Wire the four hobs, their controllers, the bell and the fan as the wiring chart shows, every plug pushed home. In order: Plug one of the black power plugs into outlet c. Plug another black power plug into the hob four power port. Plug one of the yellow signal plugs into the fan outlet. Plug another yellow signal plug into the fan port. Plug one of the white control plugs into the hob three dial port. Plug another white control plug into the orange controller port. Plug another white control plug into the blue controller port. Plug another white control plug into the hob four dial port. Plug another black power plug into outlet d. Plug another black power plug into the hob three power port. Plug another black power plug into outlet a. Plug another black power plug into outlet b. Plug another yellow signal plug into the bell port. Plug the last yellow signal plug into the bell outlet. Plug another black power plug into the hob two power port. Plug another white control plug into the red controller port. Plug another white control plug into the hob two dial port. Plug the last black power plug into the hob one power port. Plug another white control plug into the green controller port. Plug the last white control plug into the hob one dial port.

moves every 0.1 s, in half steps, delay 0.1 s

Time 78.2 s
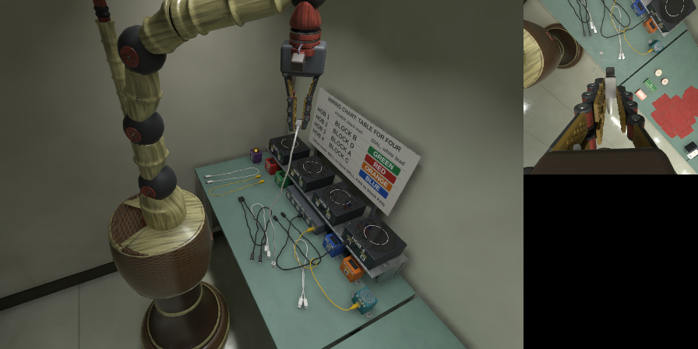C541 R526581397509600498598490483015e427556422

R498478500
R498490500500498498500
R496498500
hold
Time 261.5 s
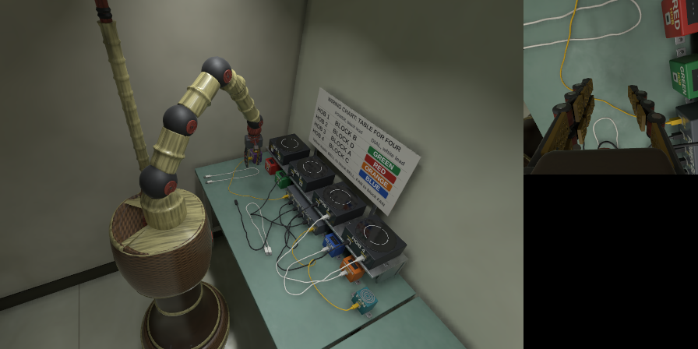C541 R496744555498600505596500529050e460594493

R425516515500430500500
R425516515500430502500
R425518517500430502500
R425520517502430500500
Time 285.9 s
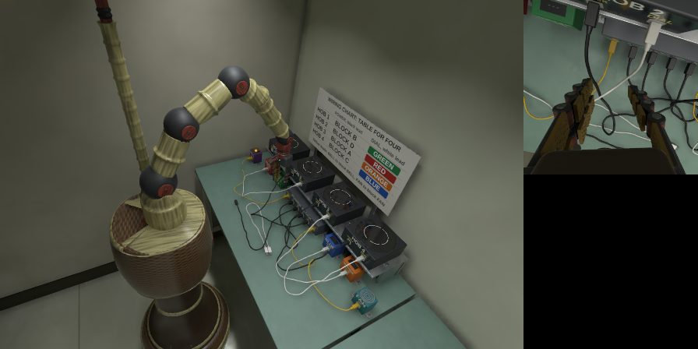C541 R534741518504600505573500432050e478593472

R405524491498446502500
R407528490498446502500
R407532490500446502500
R409536490500446502500
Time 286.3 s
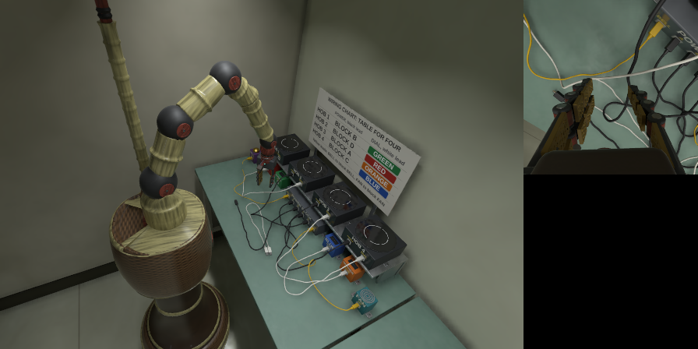C541 R512749517502600505596500470050e469591474

R411540490498446502500
R411544490498448500500
R413548490500452500500
R415552490500456500500
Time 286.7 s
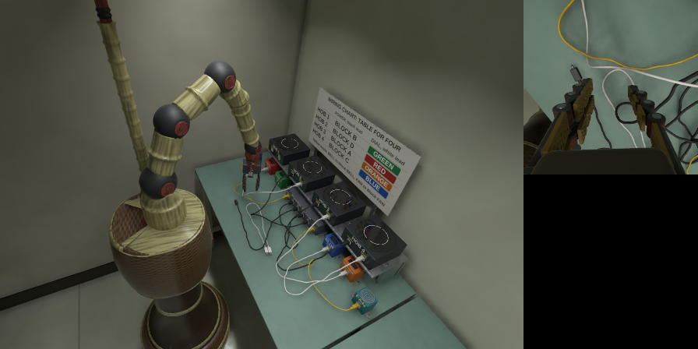C541 R493759515500600504600500508050e464594479

R425552491500464502500
R439548490500472502500
R459540493500482500500
R476532496500490500500
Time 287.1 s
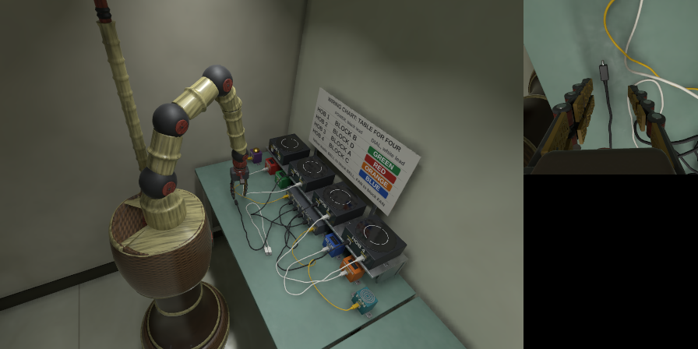C541 R481768514499600503596500529050e463599485

R488520495
R496506496500498500500
Re517498519
Re517500519
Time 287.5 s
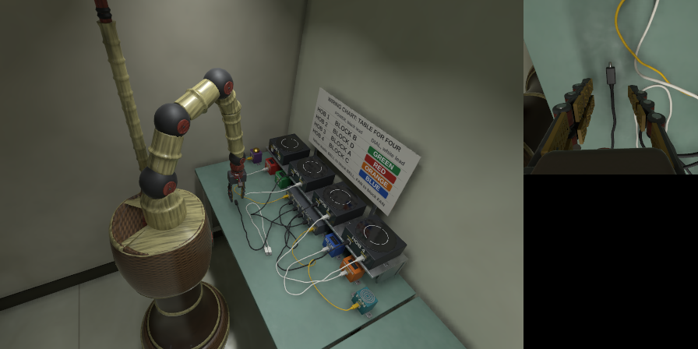C541 R479773513499600503595500532050e463602488

Re515498515
hold
hold
R500514500502498500480
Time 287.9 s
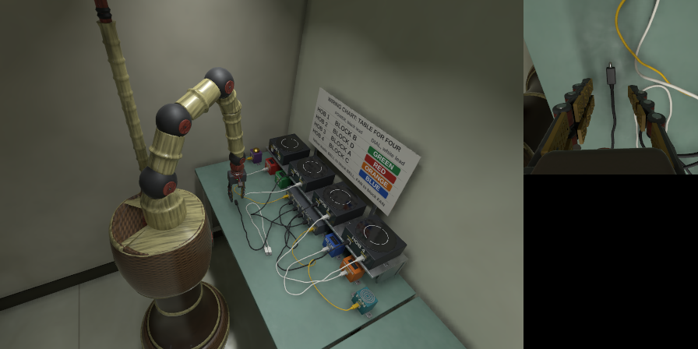C541 R479773514499600503595500532050e463602489

R500532502504498502500e517534519
R500546502
R500548502
R498540498502498500500
